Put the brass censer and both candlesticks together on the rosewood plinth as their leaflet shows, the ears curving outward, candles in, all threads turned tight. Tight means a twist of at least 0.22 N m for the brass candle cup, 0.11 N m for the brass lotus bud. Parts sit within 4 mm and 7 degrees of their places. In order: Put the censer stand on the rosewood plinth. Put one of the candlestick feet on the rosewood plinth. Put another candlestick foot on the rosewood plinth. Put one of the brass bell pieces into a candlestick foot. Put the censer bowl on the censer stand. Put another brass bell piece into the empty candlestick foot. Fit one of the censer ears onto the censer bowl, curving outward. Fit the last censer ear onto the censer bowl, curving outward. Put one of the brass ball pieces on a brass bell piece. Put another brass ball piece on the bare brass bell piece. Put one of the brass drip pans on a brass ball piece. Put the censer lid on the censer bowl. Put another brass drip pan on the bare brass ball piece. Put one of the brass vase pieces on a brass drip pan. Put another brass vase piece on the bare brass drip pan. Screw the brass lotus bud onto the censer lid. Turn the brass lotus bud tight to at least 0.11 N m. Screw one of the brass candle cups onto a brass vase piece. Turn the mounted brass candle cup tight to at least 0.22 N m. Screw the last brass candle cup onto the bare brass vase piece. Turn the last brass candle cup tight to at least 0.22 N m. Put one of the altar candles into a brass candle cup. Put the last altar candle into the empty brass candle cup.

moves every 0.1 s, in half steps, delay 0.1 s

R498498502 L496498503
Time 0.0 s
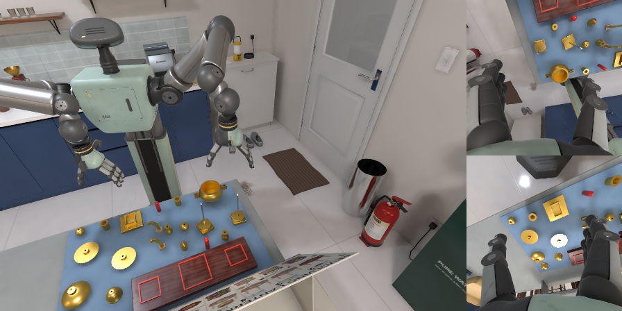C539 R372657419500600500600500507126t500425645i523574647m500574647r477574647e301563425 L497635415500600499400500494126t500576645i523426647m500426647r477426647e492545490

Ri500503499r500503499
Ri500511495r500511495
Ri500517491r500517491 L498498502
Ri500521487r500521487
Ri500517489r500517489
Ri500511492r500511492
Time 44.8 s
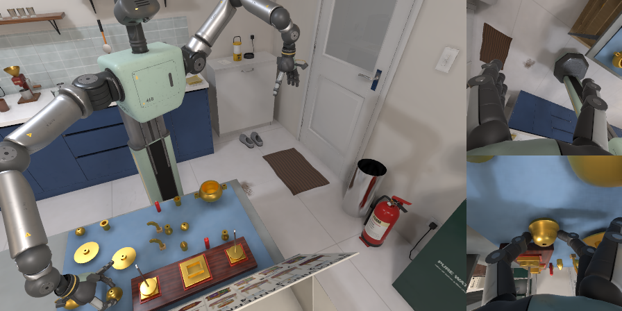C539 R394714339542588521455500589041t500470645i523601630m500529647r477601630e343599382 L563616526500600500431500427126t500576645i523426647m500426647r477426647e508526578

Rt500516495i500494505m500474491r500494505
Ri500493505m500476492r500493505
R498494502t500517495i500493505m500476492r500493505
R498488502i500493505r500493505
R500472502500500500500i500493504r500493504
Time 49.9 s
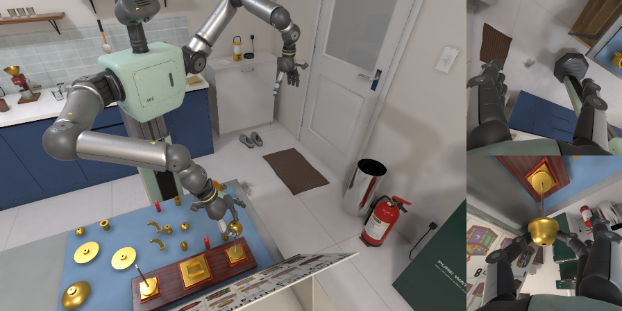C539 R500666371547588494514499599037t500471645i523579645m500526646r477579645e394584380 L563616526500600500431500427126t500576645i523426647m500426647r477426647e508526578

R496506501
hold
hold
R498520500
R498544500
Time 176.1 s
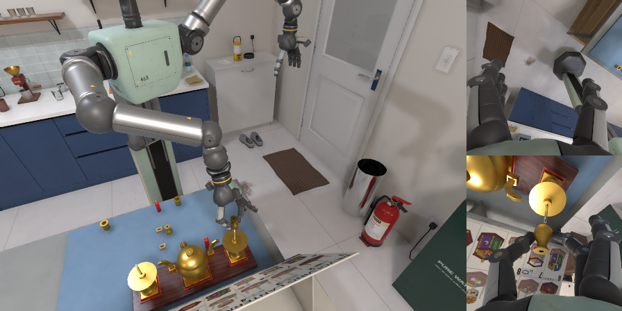C539 R501662372521592468565511575026t500476644i523578645m500520646r477586642e416569389 L562593528500600500432500427126t500576645i523426647m500426647r477426647e506504579

R498514500
R496516501
R496514501
R496512501
R496510499
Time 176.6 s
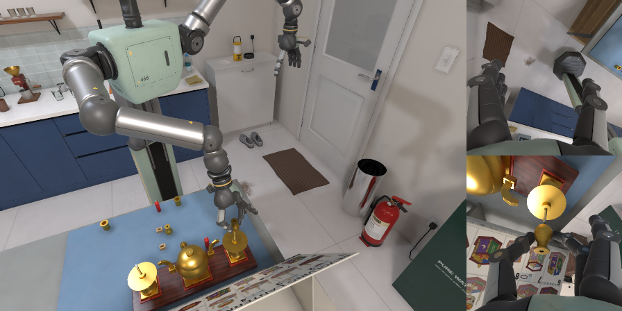C539 R501666372521592468565511575026t500477644i523578645m500520646r477586642e417572390 L562593528500600500432500427126t500576645i523426647m500426647r477426647e506504579

R496506501
hold
hold
hold
R496516499
R496536499
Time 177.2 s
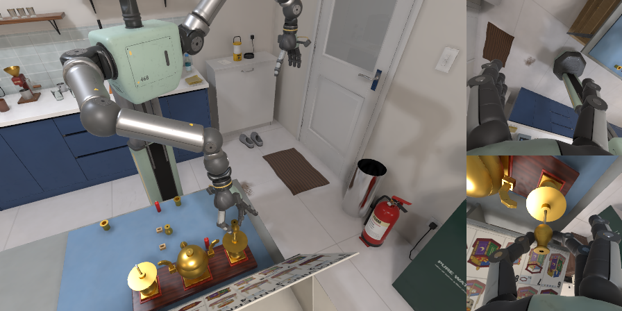C539 R501668372521592468565511575026t500477644i523578645m500520646r477586642e417573390 L562593528500600499432500427126t500576645i523426647m500426647r477426647e506504580

R496546501502500498500
R498544500e508520509
R496534499e508516509
R496522501
R496510501
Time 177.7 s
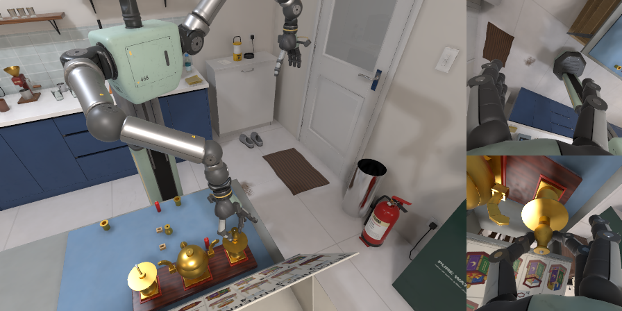C539 R501678372522592469565510575026t500477644i523578645m500520646r477586642e418578391 L562593528500600500432500427126t500576645i523426647m500426647r477426647e506504580

hold
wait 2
Rt500508498m500489497r500501499
Rt500501500m500499500r500501500
R496498501500498500500t500499500m500501500
hold
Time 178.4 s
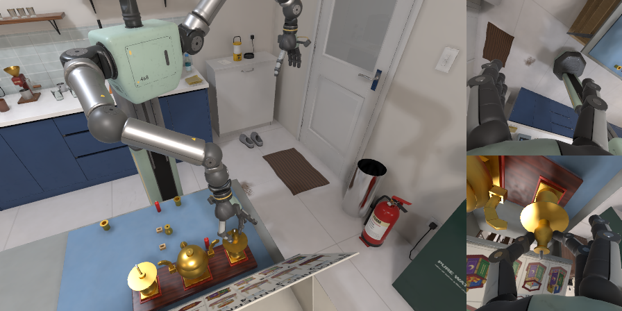C539 R501680372522592469565510575028t500476645i523578645m500521647r477585642e418579392 L562593528500600499432500427126t500576645i523426647m500426647r477426647e506504580

Rt500499500
R498496498t500499500i500502499m500501500
R498482498t500495500i500503499m500505500
R498464500t500492500i500513493m500509500r500509494
R496456501t500494500i500518489r500511492
R494458501t500497500i500517489m500504500
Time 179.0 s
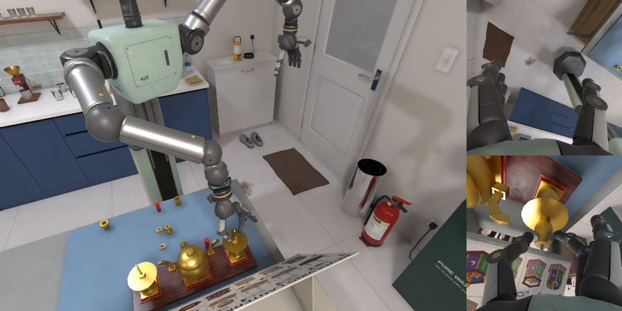C539 R501675372522592469564510576040t500470645i523585642m500528647r477591639e417576390 L562593528500600500432500427126t500576645i523426647m500426647r477426647e506504580

R485464505500494500500i500512491r500505496
R469476510502488500500i500507494
R445496520502478498500i500504497r500504497
R426510528502470498500i500503498r500504497e421494463
R415518532504466497500i500504496r500504497e413496467
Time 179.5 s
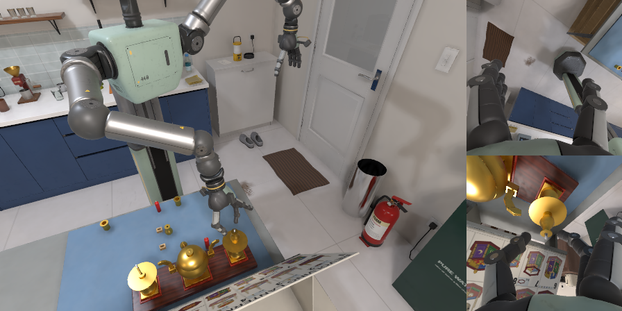C539 R493670376527592472555509583044t500468645i523600632m500530647r477597634e403572383 L563593528500600499432500427126t500576645i523426647m500426647r477426647e506503580

R411518535504464499500r500504496e408500470
R413520534504464499500i500503497r500504496e412502478
R415520534504464499500r500503497e413502483
R415518534504464499500i500504496e412500488
R413520534506462499500i500504496e413500494
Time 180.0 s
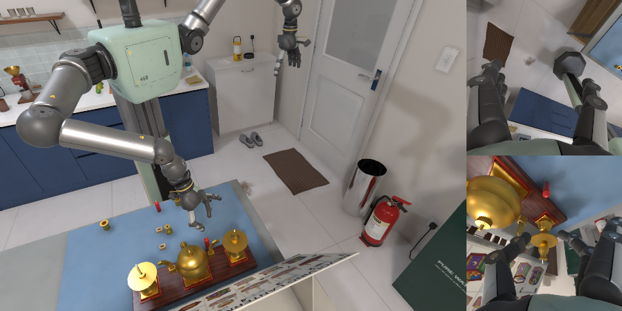C539 R470675385535592485524506597044t500468645i523600632m500530647r477602629e378571377 L562593528500600499432500427126t500576645i523426647m500426647r477426647e506504579

R413518534506462499500
R413520534504462499500
R415520534504464499500
R413520534504464501500
R415524534504464501500
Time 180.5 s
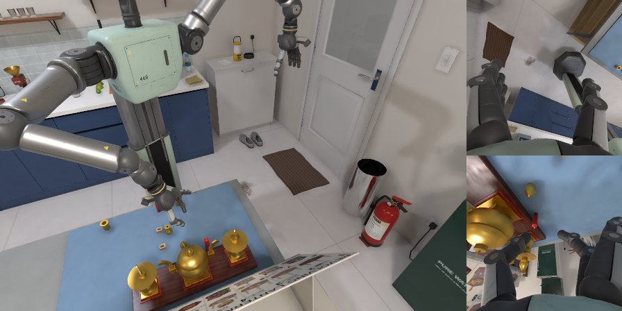C539 R447680394538593501490503599044t500468645i523599632m500530647r477602629e356572378 L562593528500600500432500427126t500576645i523426647m500426647r477426647e506504579

R421532533504464499500
R432554528502470500500
R449574521502478502500e491534506
R472574512502488502500
R491558504500496500500
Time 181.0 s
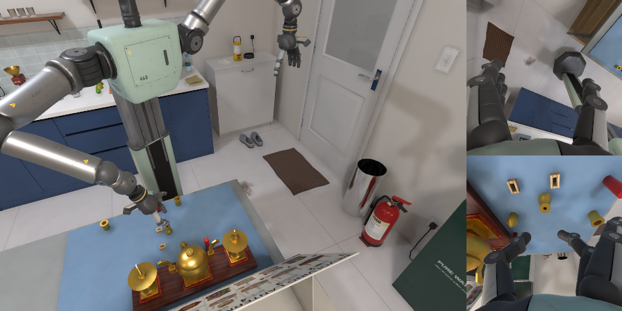C539 R430695401535593514464500593044t500468645i523599632m500530647r477602629e348579381 L562593528500600500432500427126t500576645i523426647m500426647r477426647e506504579

R498534500
hold
R498498502
hold
R498502500
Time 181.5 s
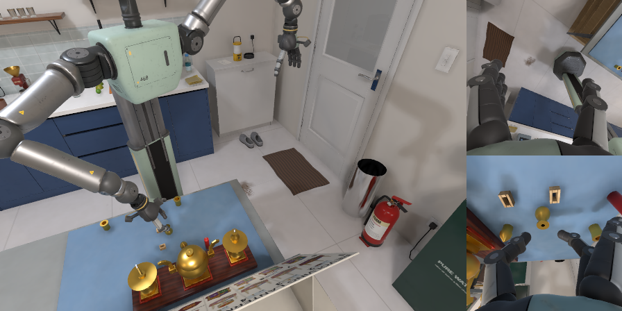C539 R430701401535593514463500593044t500468645i523599632m500530647r477602629e350581381 L562593528500600500432500427126t500576645i523426647m500426647r477426647e506504579

R498518500
R500536500
R498546500
R498546500
R498538500
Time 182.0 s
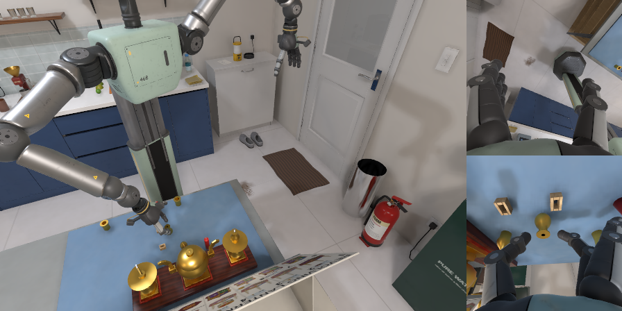C539 R430708401535593514463500593044t500468645i523599632m500530647r477602629e353585381 L562593528500600500432500427126t500576645i523426647m500426647r477426647e506504579

R498524500
R498512500
hold
hold
R498498502
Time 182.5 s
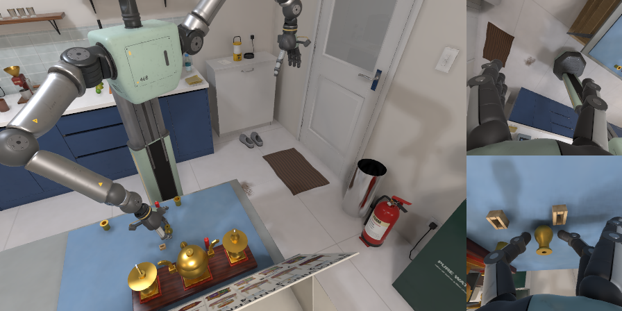C539 R429714401535593514463500593044t500468645i523599632m500530647r477602629e356588381 L562593528500600500432500427126t500576645i523426647m500426647r477426647e506504579

Rt500501500i500503497m500498500
Rt500504500m500495500
hold
R498498500500498500500t500504500m500495500e496506503
Rt500504500m500495500e495506503
R498500500t500504500m500495500
Rt500504500m500495500
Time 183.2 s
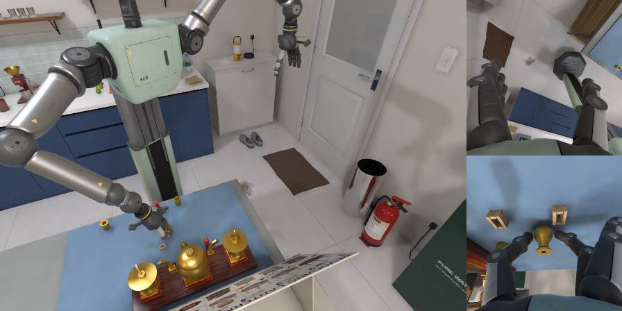C539 R429714401535593514463500593033t500473645i523599633m500523647r477602629e355589382 L562593528500600500432500427126t500576645i523426647m500426647r477426647e506504579

Rt500504500m500499500
Rt500503499m500494498r500499501
R498500502500498500500t500508498i500501499m500485495r500496504
Rt500514495i500498502m500476490r500494505
Rt500515495i500495504m500476490r500494505
R498498500t500516495i500494504r500494505
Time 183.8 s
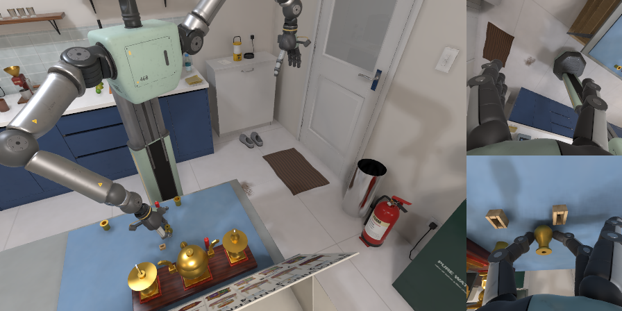C539 R429714401535593515462500592027t500475645i523596635m500520646r477598633e355589382 L562593528500600500432500427126t500576645i523426647m500426647r477426647e506504579

R498496500i500494504m500477491r500494505
R498490500i500495503r500493505
R500474498t500511497i500493504m500484495
R498460492t500507498i500493504m500490497
R496448470i500493504r500496503
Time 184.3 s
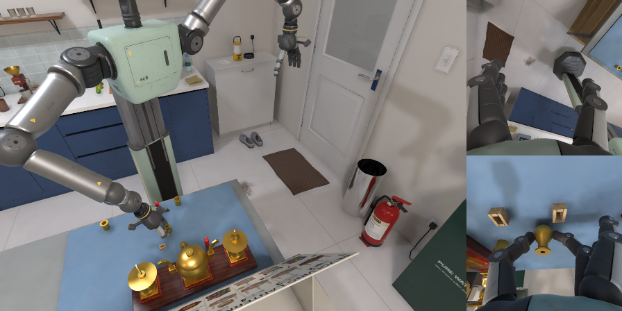C539 R429712401535593515462500592027t500476645i523588640m500520646r477590639e354588382 L562593528500600500432500427126t500576645i523426647m500426647r477426647e506504579

R496438450t500509498i500494503m500487496r500495503
R496430431t500510497m500485495r500497502
R495428426t500511496i500497501m500483494r500500499
R494428424t500513496i500497501m500480493r500500499
R493428426500502500500t500514495m500478491r500499501
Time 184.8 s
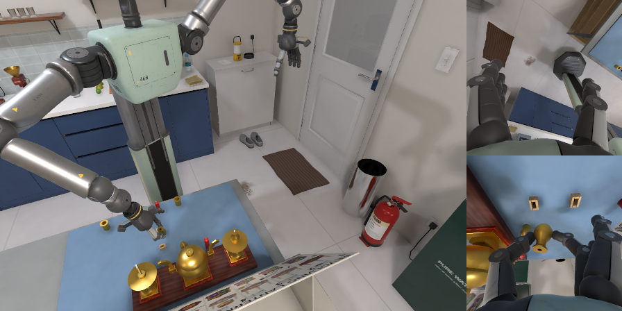C539 R428693385535592514462500592026t500476644i523580644m500520646r477586642e345577382 L562593528500600500432500427126t500576645i523426647m500426647r477426647e506504579

R495426426t500515495m500477491r500495503
R495426426r500495502
R495428427m500478491r500500499
R493430426r500499500
R494428424r500496501e511470496
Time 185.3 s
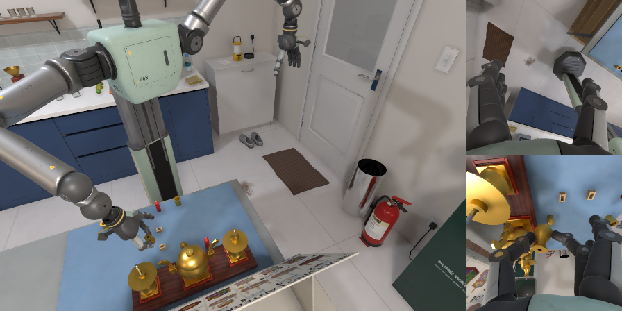C539 R427676366535593514462500593025t500476644i523578645m500519646r477581644e342571382 L562593528500600500432500427126t500576645i523426647m500426647r477426647e506504579

R495430427
R495430426
R493442428500502500500
R496486450
R497526476
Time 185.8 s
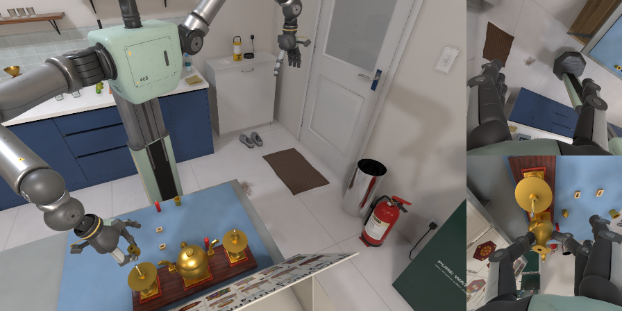C539 R426658344536592514463500593025t500476644i523578645m500519646r477577645e347564380 L562593528500600500432500427126t500576645i523426647m500426647r477426647e506504579

R496528493
hold
hold
R499496504498500500500
hold
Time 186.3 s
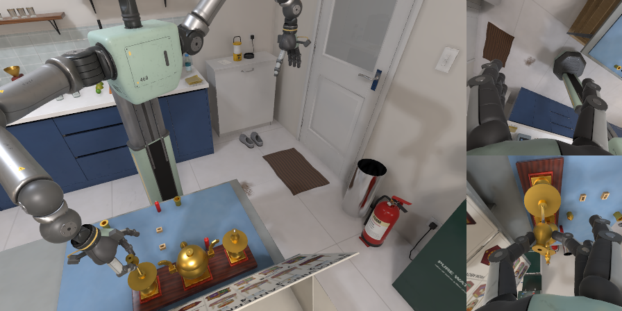C539 R426662342535592514463500593025t500476644i523578645m500519646r477577645e348566380 L562593528500600500432500427126t500576645i523426647m500426647r477426647e506504579

R498498502
hold
R499498504494502499500
R499494506487504497500
R499492506485506495500
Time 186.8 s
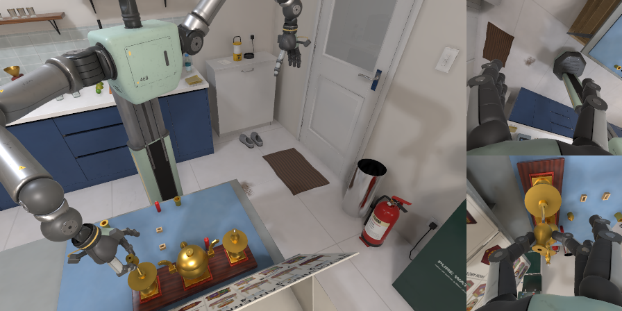C539 R426662342536593510464503593025t500476644i523578645m500519646r477577645e345566381 L562593528500600500432500427126t500576645i523426647m500426647r477426647e506504579

R499492506487506495500
hold
R500498502
hold
hold
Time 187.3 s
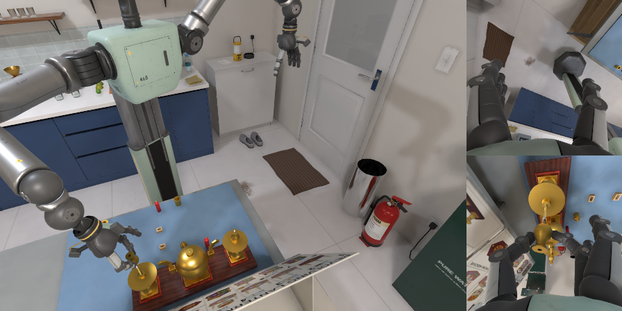C539 R426662342539592502467511594025t500476644i523578645m500519646r477577645e341566382 L562593528500600500432500427126t500576645i523426647m500426647r477426647e506504579

hold
hold
R499494504
R499494504
R499496504
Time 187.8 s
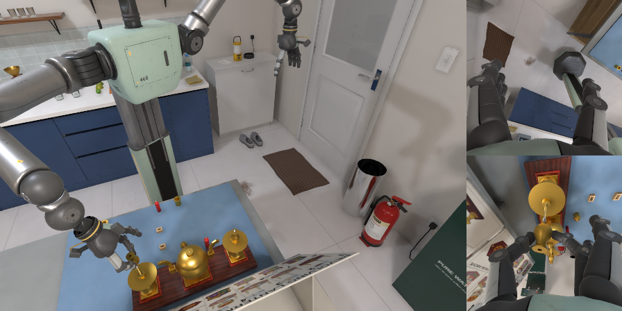C539 R426661342539592503467511594025t500476644i523578645m500519646r477577645e341566382 L562593528500600500432500427126t500576645i523426647m500426647r477426647e506504579

hold
hold
hold
R498506502496502499500
R498514502492504500500
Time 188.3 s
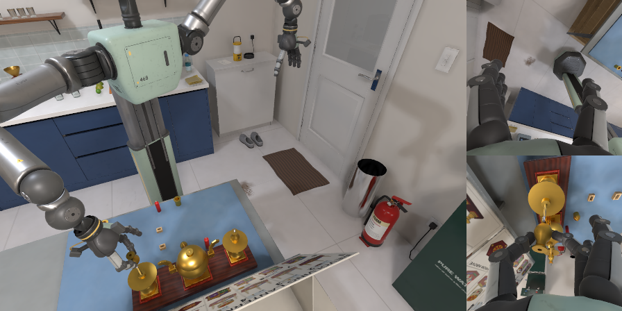C539 R426662343539592501468512594025t500476644i523578645m500519646r477577645e341566382 L562593528500600500432500427126t500576645i523426647m500426647r477426647e506504579

R496516503494502499500
R498514502496500499500
R498514502
R501510504
R498506502
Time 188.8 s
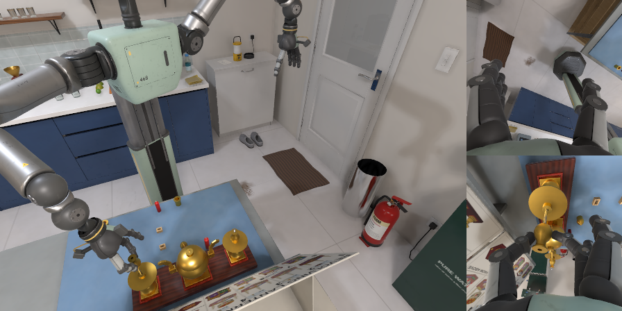C539 R426666343539592498469516594025t500476644i523578645m500519646r477577645e340568382 L562593528500600500432500427126t500576645i523426647m500426647r477426647e506504579

hold
hold
hold
R498516502
R498536502498502498500
R501546504496502499500
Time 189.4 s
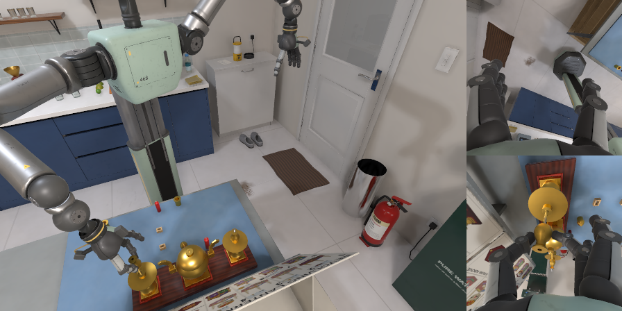C539 R426669343540592497469516594025t500476644i523578645m500519646r477577645e341569382 L562593528500600500432500427126t500576645i523426647m500426647r477426647e506504579

R500546502
R498534502
R498522502
hold
R498500502
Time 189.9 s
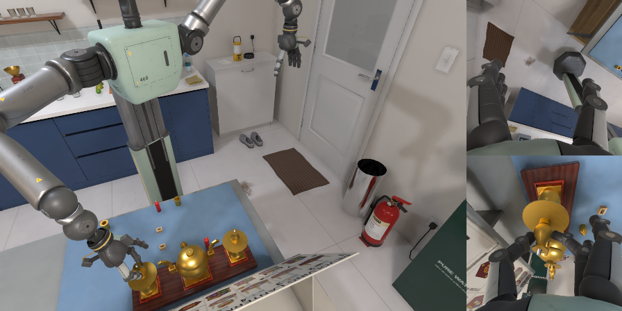C539 R426679343539592496469517594025t500476644i523578645m500519646r477577645e344572381 L562593528500600500432500427126t500576645i523426647m500426647r477426647e506504579

hold
hold
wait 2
R500498502
hold
hold
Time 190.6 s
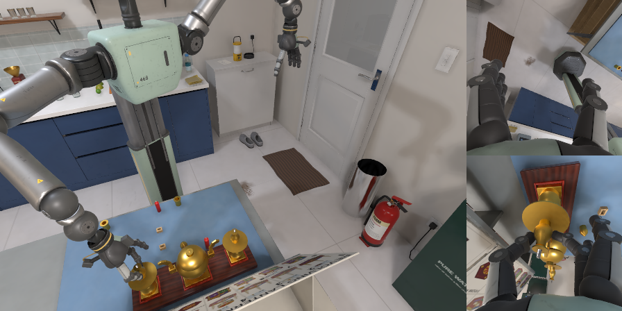C539 R426679343540592496469517594025t500476644i523578645m500519646r477577645e344572381 L562593528500600500432500427126t500576645i523426647m500426647r477426647e506504579

hold
Rt500508498m500489497
Rt500501500m500499500
Rt500499500m500501500
hold
Rt500499500
R500496500t500499500i500502499m500501500r500502499
R500482500t500495500i500504498m500506500r500505498
R500464502500498500500t500492500i500513493m500510500r500514493
R498452502t500494500i500514492m500508500r500515492e492478502
